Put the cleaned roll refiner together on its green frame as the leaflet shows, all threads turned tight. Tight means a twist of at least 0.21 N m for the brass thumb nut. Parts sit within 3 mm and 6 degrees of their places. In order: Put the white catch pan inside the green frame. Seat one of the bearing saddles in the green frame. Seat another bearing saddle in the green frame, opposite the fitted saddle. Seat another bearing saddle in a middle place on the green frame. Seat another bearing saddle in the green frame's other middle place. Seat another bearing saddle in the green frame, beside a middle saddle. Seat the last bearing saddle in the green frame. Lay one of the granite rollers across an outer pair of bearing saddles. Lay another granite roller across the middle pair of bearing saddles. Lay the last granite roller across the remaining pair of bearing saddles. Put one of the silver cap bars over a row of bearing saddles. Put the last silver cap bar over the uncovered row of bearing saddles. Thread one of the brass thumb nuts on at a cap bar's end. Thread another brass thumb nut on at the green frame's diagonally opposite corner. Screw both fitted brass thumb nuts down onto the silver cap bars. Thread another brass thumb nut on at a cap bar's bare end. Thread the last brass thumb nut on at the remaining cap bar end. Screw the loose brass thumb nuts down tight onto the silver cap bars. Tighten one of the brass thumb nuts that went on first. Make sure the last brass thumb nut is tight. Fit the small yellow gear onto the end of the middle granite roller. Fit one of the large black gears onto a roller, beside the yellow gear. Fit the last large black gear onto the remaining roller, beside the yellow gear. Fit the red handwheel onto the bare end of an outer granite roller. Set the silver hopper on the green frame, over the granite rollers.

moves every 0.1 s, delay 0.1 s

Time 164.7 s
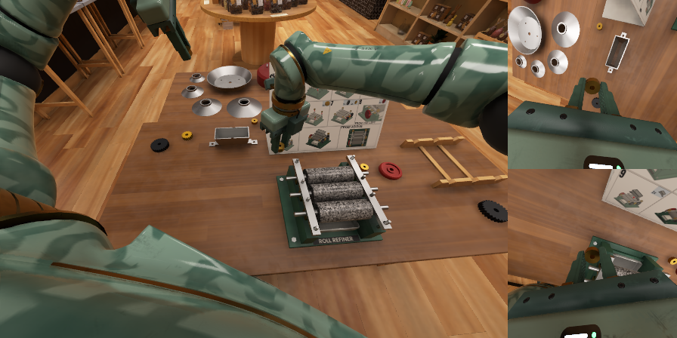C555 R521591332500600500580500560025e571525283 L460548373514594531514529405026e400533318

L499499499 B502499481
B501499492
hold
hold
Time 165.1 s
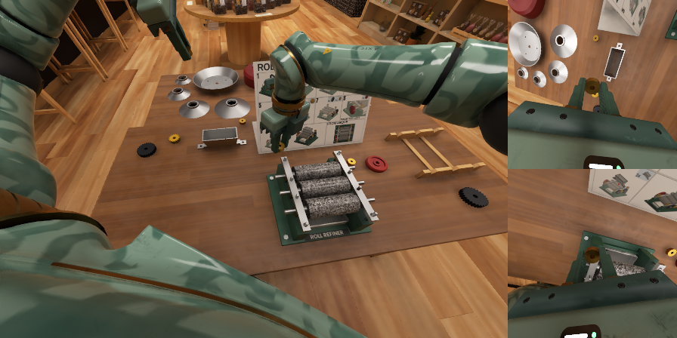C555 R521591332500600500580499560025e573525282 L460548373514594531514529405026e402533319

hold
hold
R509497492500494500500
R518495484500487500500
R526495479500480500500
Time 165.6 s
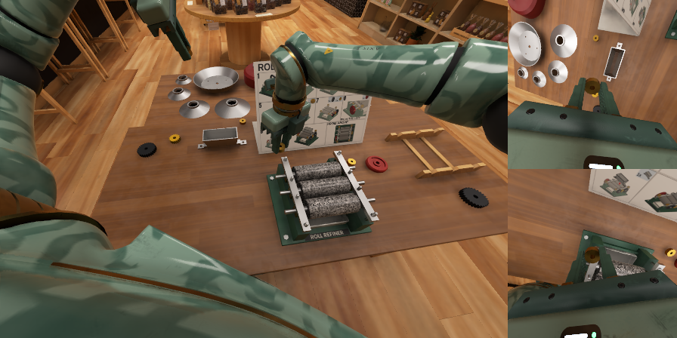C555 R524590330501600501576499565025e578524281 L460548373514594531514529405026e402533319

R531495475499473500500
R535495471499466500500
R537496469499460500500
R538497468499457500500
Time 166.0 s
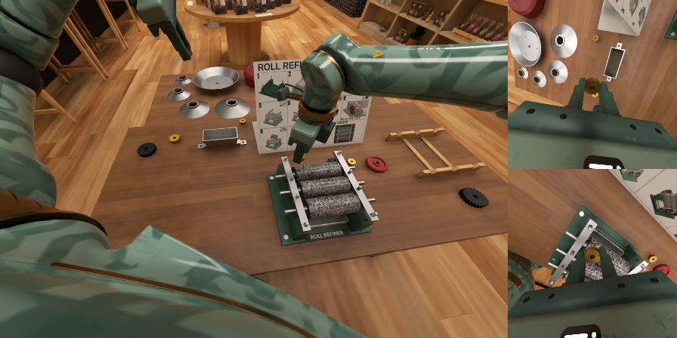C555 R536589321500600501548499588025e591520275 L460548373514594531514529405026e402534319

R539498468499456500500
R539499468499455500500
R539499468499455500500
R538499468499458500500
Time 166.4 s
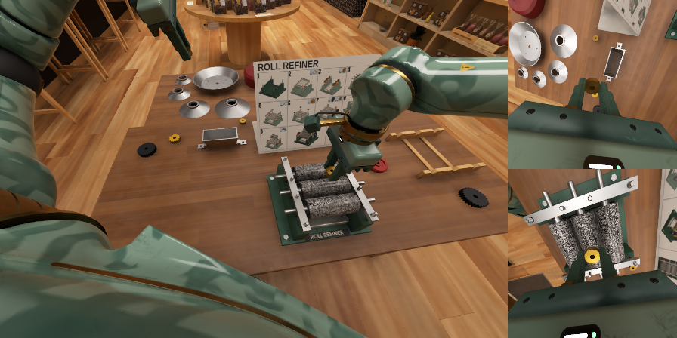C555 R552588307500600501483499599025e607516263 L460548373514594531514529405026e402534319

R537499469499462499500
R534500472499468499500
R529500475499474500500
R522501482499482500500
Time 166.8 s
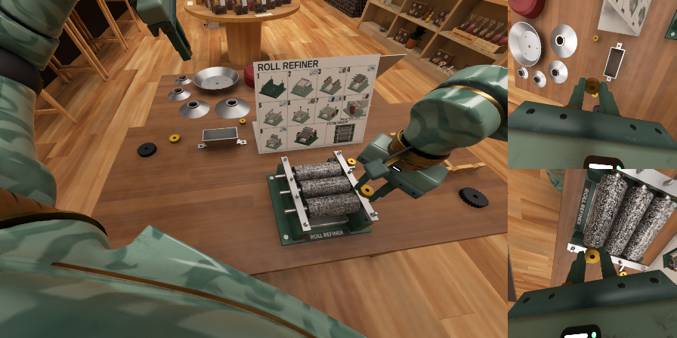C555 R570588293500600501429499570025e622514244 L460548373514594531514529405026e402534319

R514503489500490499500
R507504495500496499500
R502504498
hold
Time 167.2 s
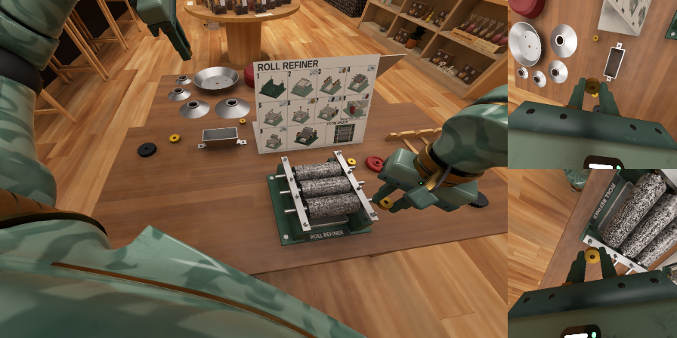C555 R575589289500600501420500560025e624515240 L460548373514594531514529405026e402534319

hold
hold
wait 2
R499502497
R498505495
